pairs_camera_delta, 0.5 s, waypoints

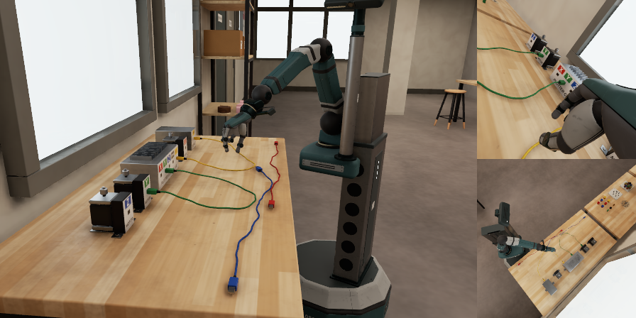R -21 -37 1329, -10 99 7, -85 -4 -52, 16, tips 15 25 125, 15 69 125, 6 43 74. Base. Camera 439, 1 -96 -29

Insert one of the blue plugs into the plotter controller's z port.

position x=+50 y=+15 z=+39 rotation rx=-8.7 ry=+19.4 rz=-9.3 grip=-1 thumb thumb_x=+0 thumb_y=+0 thumb_z=+0 index index_x=+0 index_y=+0 index_z=+0 middle middle_x=+0 middle_y=+0 middle_z=+0 | base forward=+0 left=+0 turn_left=+0.0
